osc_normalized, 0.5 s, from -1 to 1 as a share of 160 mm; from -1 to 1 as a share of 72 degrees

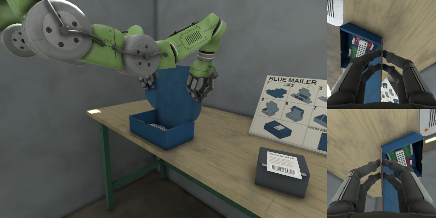R 636 -152 1001, 14 26 -96, -92 39 -3, 0, tips 18 -6 146, 18 6 145, -18 7 146, -18 -5 146. L 634 145 1000, 14 -25 -96, 91 41 3, 0, tips 18 6 146, 18 -6 146, -18 -6 146, -18 6 146. Base. Camera 27 -616 1165, 65 71 -28, 74 -67 1

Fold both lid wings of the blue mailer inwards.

[-0.135, 0.132, -0.012, 0.031, -0.022, -0.630, 1.00, 0.000, 0.000, 0.000, 0.000, 0.000, 0.000, 0.000, 0.000, 0.000, 0.000, 0.000, 0.000, -0.131, -0.128, -0.010, -0.028, -0.027, 0.621, 1.00, 0.000, 0.000, 0.000, 0.000, 0.000, 0.000, 0.000, 0.000, 0.000, 0.000, 0.000, 0.000, 0.000, 0.000, 0.000]
